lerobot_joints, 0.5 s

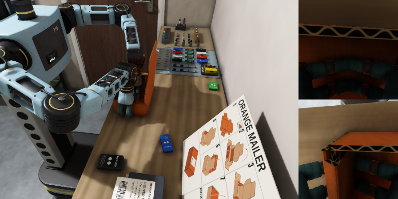R joints 76 28 -91 100 77 -92 -15, 424 -85 -2, -4 -12 -99, 4 99 -12, 8, tips 19 -11 106, 19 13 105, -19 16 106, -19 -10 106. L joints 89 27 -106 99 87 -74 -17, 437 66 -8, -2 0 -100, -1 100 0, 0, tips 19 5 106, 19 -4 106, -19 -4 105, -19 5 105. Torso joints 643. Base. Camera 612 -686 634, -11 74 -66, 99 14 0
{"right_j1.pos": 76.1, "right_j2.pos": 28.1, "right_j3.pos": -90.9, "right_j4.pos": 100.3, "right_j5.pos": 76.9, "right_j6.pos": -92.0, "right_j7.pos": -14.8, "right_grip.pos": 7, "right_thumb_x.pos": 18.5, "right_thumb_y.pos": -10.8, "right_thumb_z.pos": 106.4, "right_index_x.pos": 18.6, "right_index_y.pos": 13.4, "right_index_z.pos": 105.3, "right_middle_x.pos": -18.6, "right_middle_y.pos": 15.9, "right_middle_z.pos": 105.5, "right_ring_x.pos": -18.6, "right_ring_y.pos": -10.0, "right_ring_z.pos": 106.3, "left_j1.pos": 88.7, "left_j2.pos": 27.0, "left_j3.pos": -105.8, "left_j4.pos": 98.9, "left_j5.pos": 87.2, "left_j6.pos": -74.2, "left_j7.pos": -17.0, "left_grip.pos": 0, "left_thumb_x.pos": 18.6, "left_thumb_y.pos": 5.2, "left_thumb_z.pos": 106.1, "left_index_x.pos": 18.6, "left_index_y.pos": -4.4, "left_index_z.pos": 106.1, "left_middle_x.pos": -18.6, "left_middle_y.pos": -4.3, "left_middle_z.pos": 105.5, "left_ring_x.pos": -18.6, "left_ring_y.pos": 5.4, "left_ring_z.pos": 105.4, "t1.pos": 643.0, "forward.pos": 0.0, "left.pos": 0.0, "turn_left.pos": 0.0}

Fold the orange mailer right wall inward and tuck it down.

{"right_j1.pos": 75.2, "right_j2.pos": 28.0, "right_j3.pos": -91.4, "right_j4.pos": 99.4, "right_j5.pos": 76.1, "right_j6.pos": -90.9, "right_j7.pos": -15.7, "right_grip.pos": 0, "right_thumb_x.pos": 18.5, "right_thumb_y.pos": -6.1, "right_thumb_z.pos": 103.0, "right_index_x.pos": 18.6, "right_index_y.pos": 4.9, "right_index_z.pos": 100.4, "right_middle_x.pos": -18.6, "right_middle_y.pos": 11.2, "right_middle_z.pos": 103.0, "right_ring_x.pos": -18.6, "right_ring_y.pos": -2.4, "right_ring_z.pos": 100.4, "left_j1.pos": 88.0, "left_j2.pos": 26.7, "left_j3.pos": -106.2, "left_j4.pos": 98.0, "left_j5.pos": 87.2, "left_j6.pos": -73.8, "left_j7.pos": -17.5, "left_grip.pos": 0, "left_thumb_x.pos": 18.6, "left_thumb_y.pos": -2.8, "left_thumb_z.pos": 100.9, "left_index_x.pos": 18.6, "left_index_y.pos": 8.5, "left_index_z.pos": 96.9, "left_middle_x.pos": -18.6, "left_middle_y.pos": 7.2, "left_middle_z.pos": 97.5, "left_ring_x.pos": -18.6, "left_ring_y.pos": -6.5, "left_ring_z.pos": 97.0, "t1.pos": 642.3, "forward.pos": 0.1, "left.pos": -0.1, "turn_left.pos": 0.0}
